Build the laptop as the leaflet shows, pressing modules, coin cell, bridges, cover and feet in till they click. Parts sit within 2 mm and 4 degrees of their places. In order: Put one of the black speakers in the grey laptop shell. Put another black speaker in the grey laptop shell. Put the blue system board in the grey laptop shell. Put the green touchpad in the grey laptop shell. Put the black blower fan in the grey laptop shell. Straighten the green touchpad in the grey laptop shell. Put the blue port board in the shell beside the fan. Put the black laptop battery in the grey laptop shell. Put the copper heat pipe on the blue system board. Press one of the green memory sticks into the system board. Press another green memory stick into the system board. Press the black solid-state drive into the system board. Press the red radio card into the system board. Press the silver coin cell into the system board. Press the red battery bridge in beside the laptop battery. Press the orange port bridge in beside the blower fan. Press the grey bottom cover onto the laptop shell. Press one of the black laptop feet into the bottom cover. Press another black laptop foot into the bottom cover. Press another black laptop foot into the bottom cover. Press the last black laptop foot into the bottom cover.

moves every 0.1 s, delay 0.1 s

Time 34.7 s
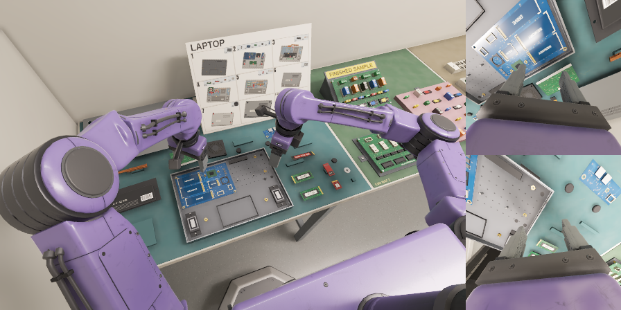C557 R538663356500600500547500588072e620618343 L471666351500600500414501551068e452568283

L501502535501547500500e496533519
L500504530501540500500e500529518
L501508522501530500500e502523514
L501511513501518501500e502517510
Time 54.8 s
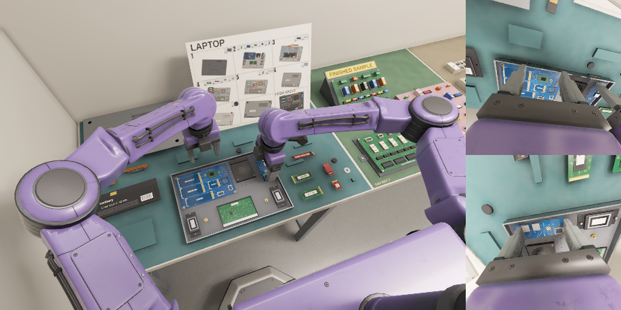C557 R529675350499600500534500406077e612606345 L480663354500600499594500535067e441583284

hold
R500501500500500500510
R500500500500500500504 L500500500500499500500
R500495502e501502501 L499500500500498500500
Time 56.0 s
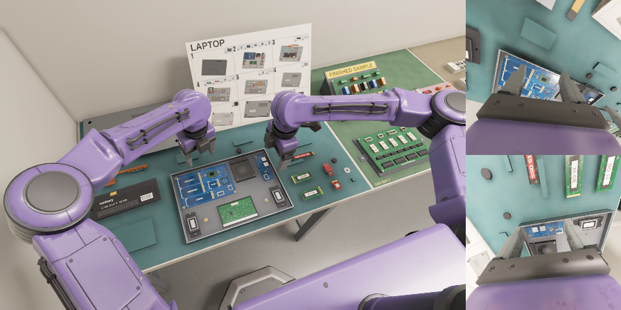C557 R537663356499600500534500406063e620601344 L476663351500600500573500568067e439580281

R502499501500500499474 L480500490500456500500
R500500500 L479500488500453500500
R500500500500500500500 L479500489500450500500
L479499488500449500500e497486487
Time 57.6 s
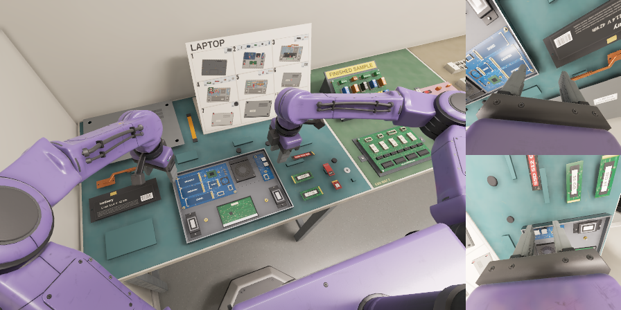C557 R538663356500600500534500406037e621601344 L449663336500600500401500515067e442560266

L477499488500448500500e511487495
L477499488500448500500e510489496
L478500488500448500500e511490497
L478500488500448500500e512490499
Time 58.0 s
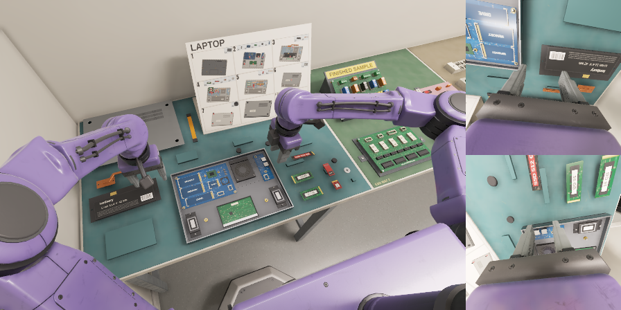C557 R538663356500600500534500406037e621601344 L441663331500600500414500450067e446556265

L478500488500448500500e514490500
L478499488500448500500e514491501
L478500488500449500500e513493502
L479499489500451500500e512494503
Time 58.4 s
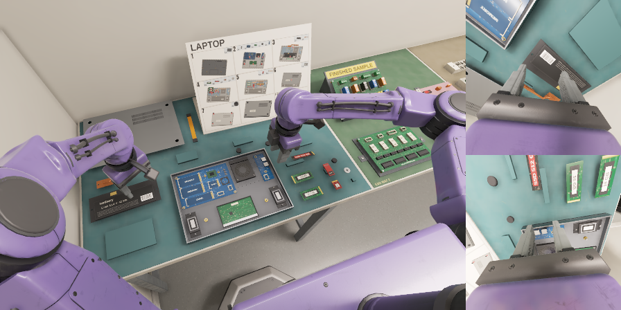C557 R538663356500600500534500406037e621601344 L434663327500600500450500413067e450553265

L480500490500454500500e511495504
L482500491500459500500e510496504
L484500492500463500500e509497504
L487500493500469500500e508498503
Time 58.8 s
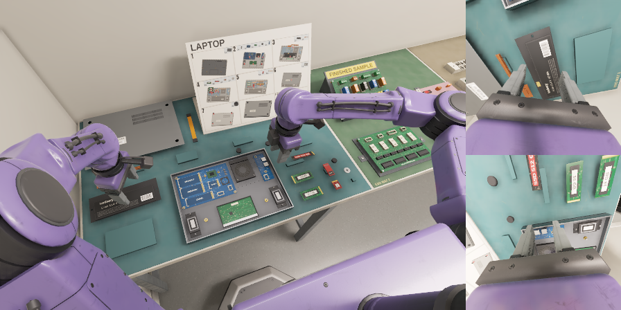C557 R538663356500600500534500406037e621601344 L428663324500600500500500400067e453552266

L489500494500474500500e506499503
L492500495500480500500e505499502
L494500496500485500500e503500502
L496505497500490500500e501502504
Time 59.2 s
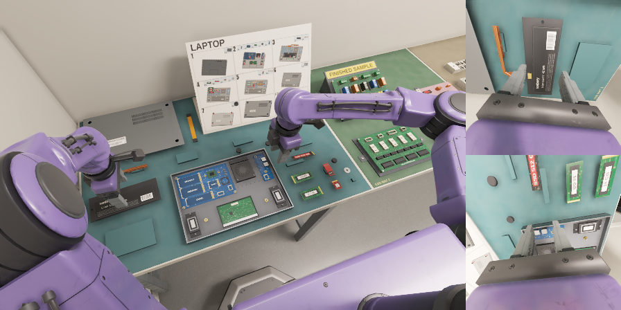C557 R538663356500600500534500406037e621601344 L425663322500600500529500404067e455551267

L497510498500494500500e499504506
L499515499e497507508
L499516500e496508508
L500516500e496508507
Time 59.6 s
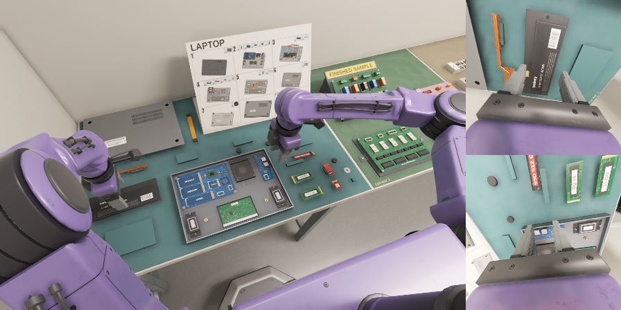C557 R538663356500600500534500406037e621601344 L424666321500600500536500407067e454553269

L500512500e497506506
L500508500e498504504
Le499502502
L500501500500499500500
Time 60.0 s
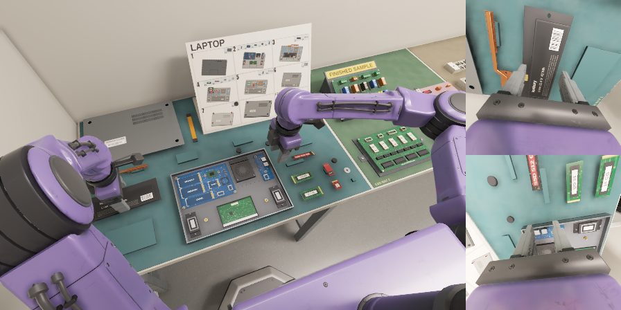C557 R538663356500600500534500406037e621601344 L424670321500600500536500407067e453555271

hold
hold
hold
L500501499
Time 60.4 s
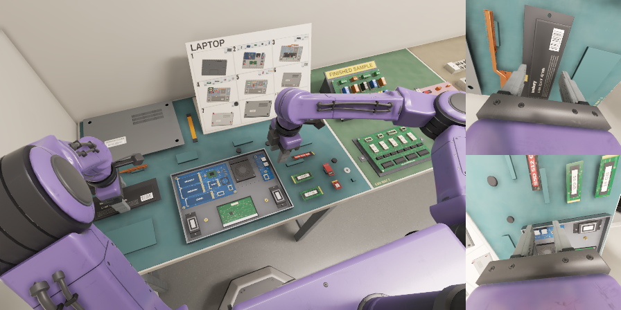C557 R538663356500600500534500406037e621601344 L424670321500600500537500407067e454555271

L500503499
L499508499
L499511499
L500512499
L500510499
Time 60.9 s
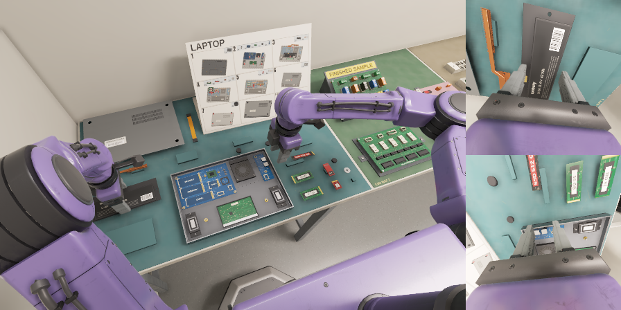C557 R538663356500600500534500406037e621601344 L423673321500600500537500407067e453556272

L500506500
L500503500
hold
hold
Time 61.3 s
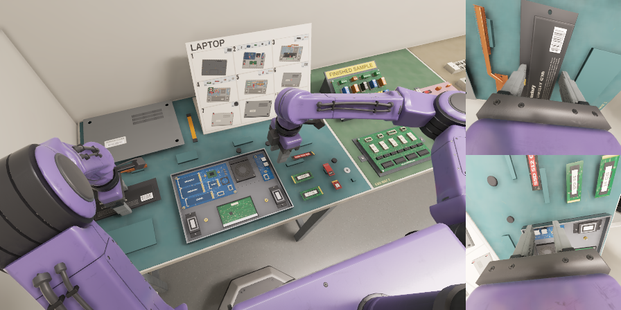C557 R538663356500600500534500406037e621601344 L423675321500600500537500407067e452557273

L500500500500500500483
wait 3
L500500500500500500491
hold
hold
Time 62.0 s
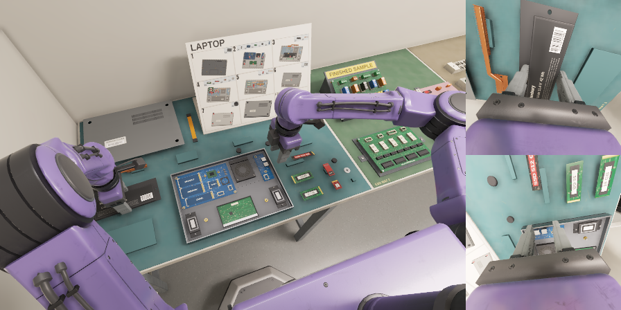C557 R538663356500600500534500406037e621601344 L423675321500600500537500407057e452557273

L500494500
L500487500
L501479500
L504474499
L513477497
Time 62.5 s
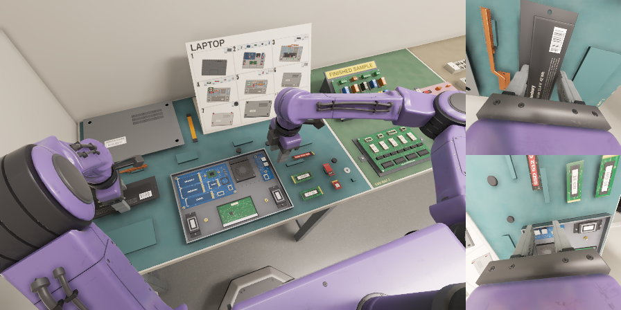C557 R538663356500600500534500406037e621601344 L424670321500600500537500407057e454554271

L524483496
L543491495e523484494
L560496493500501500500e531484496
L573498491e539483496
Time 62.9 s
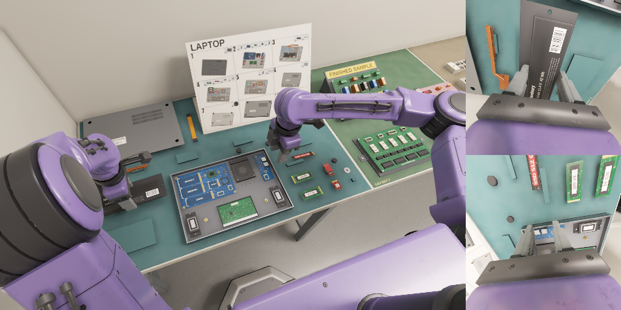C557 R538663356500600500534500406037e621601344 L438666320500600500537500407057e461549269

L580499489500502500500e544484496
L584499488e546486495
L584499488e546489494
L585500488e546491493
